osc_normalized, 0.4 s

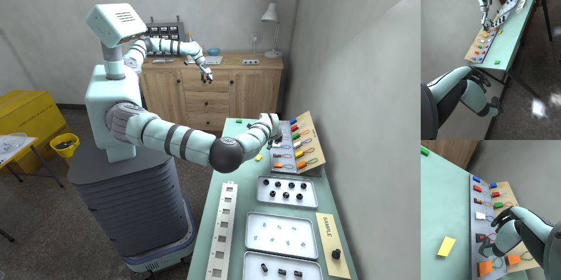R 614 -218 76, -1 5 -100, 92 39 1, 17, tips 14 19 90, 14 60 92, 5 36 62. L 500 364 162, 0 0 -100, -50 86 0, 16, tips 14 -19 90, 14 -60 92, 5 -36 62. Base. Camera 164 -821 688, 21 76 -62, 95 -31 -6

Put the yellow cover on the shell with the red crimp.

[-0.137, 0.025, 0.012, -0.018, 0.000, -0.448, 0.57, 0.000, 0.000, 0.000, 0.000, 0.000, 0.000, 0.000, 0.000, 0.000, 0.000, 0.000, 0.000, 0.000, 0.000, 0.000, 0.58, 0.000, 0.000, 0.000, 0.000, 0.000, 0.000, 0.000, 0.000, 0.000, 0.000, 0.000, 0.000]
